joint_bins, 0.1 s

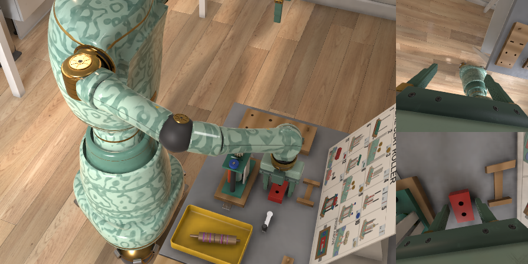R joints 102 21 -110 58 -106 87 -79, 638 -189 17, 0 -2 -100, 100 -1 0, 60. L joints 137 54 -107 101 153 -120 86, 489 296 270, 0 0 -100, 0 -100 0, 110. Torso joints 241. Base. Camera 769 -1088 1280, -25 61 -75, 93 37 -2

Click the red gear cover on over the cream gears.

128 127 128 127 128 128 127 71 128 128 128 128 128 128 128 255 128 128 128 128
